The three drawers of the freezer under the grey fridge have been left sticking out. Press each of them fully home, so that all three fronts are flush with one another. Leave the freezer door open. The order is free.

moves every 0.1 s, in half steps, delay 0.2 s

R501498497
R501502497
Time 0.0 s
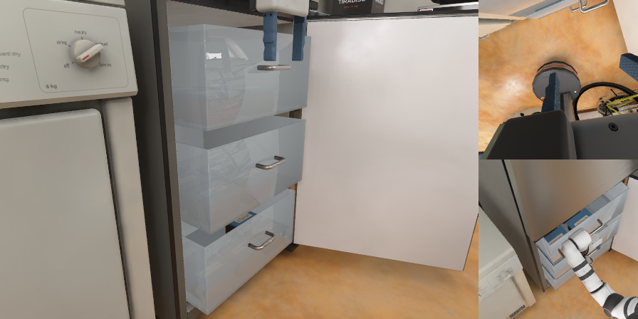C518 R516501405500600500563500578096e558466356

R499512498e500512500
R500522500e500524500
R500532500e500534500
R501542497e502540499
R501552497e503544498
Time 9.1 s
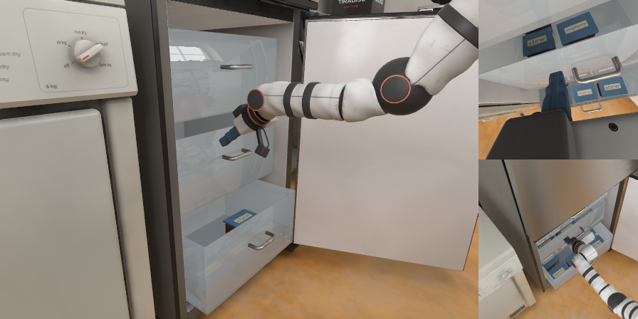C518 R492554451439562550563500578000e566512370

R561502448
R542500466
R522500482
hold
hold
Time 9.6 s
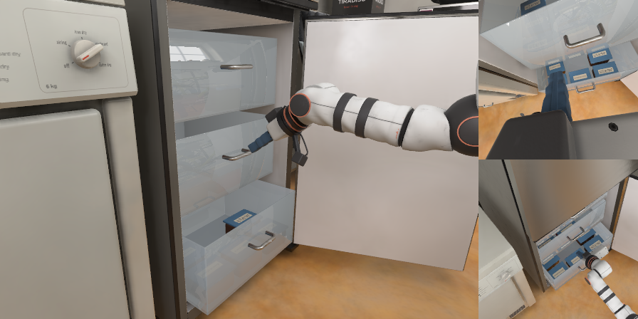C518 R510553436439561550563499578000e585522356

R501500497
hold
R501504497
R499512498e500512500
R499522498e500526500
R500530500e501534502
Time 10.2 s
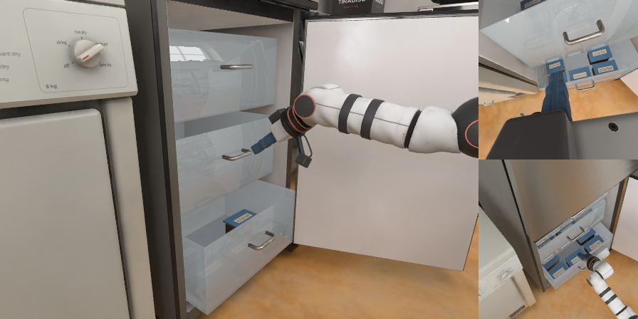C518 R511554435439561550563500578000e586522355

R500536500e501538502
R500544500e500540500
R499550498e500540500
R499546498e500540500
R502540499e500540500
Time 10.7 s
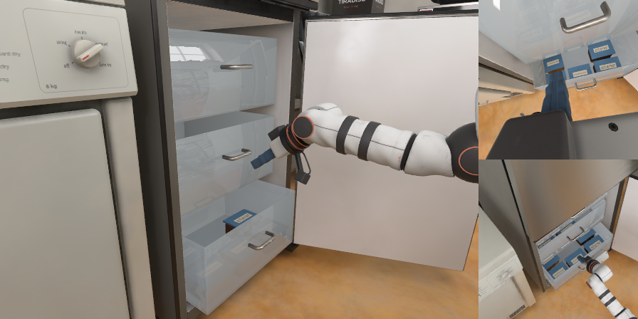C518 R511565435439561550563500578000e586532355

R502538499e500540500
R499536498e500540500
R499538498e498540501
R500540500e500540500
R500538500e501540502
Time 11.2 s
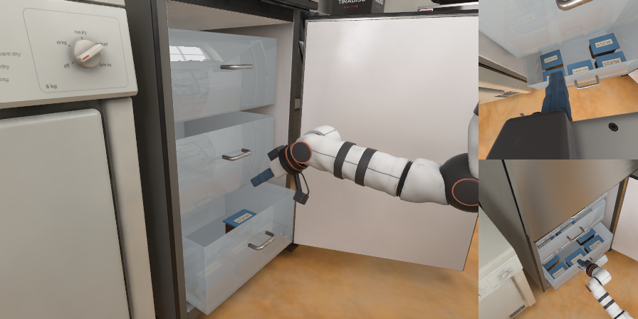C518 R511576435439561550563500578000e586543355

R500540500e500540500
R499538498e500540500
R501540497e500540500
R502538499e500540500
R500538500e501540502
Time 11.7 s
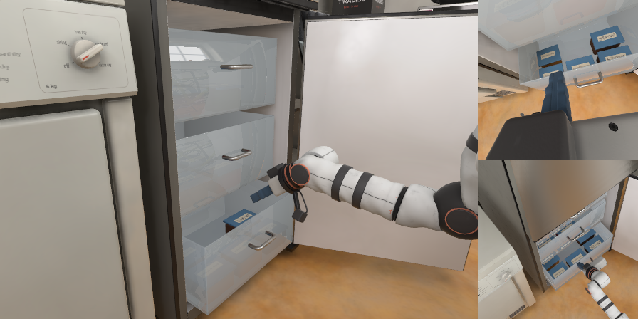C518 R510588435439561550563500578000e586554355

R500538500e498540501
R499538498e500540500
R499538498e500540500
R500540500e500540500
R500538500e501540502
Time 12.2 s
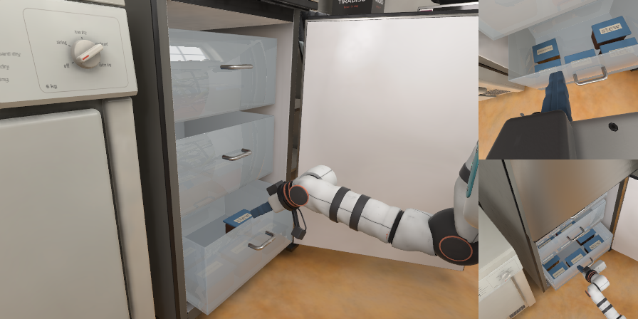C518 R511599435439561550563500578000e586565355

R500538500e500540500
R500538500e500540500
R500540500e500540500
R499538498e500540500
R501532497e500540500
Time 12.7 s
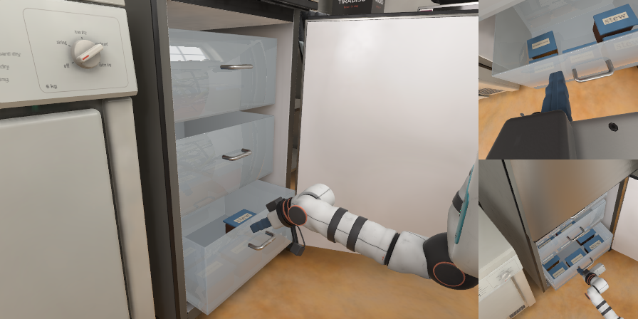C518 R511611435439561550563500578000e586577355

R502522499e501536502
R500512500e499522503
hold
hold
hold
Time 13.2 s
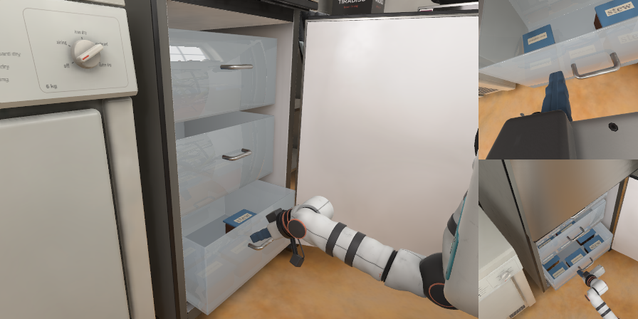C518 R511617435439561550563500578000e586586355

hold
R485500513
R468500524
R462500529
R458498534
R448498544
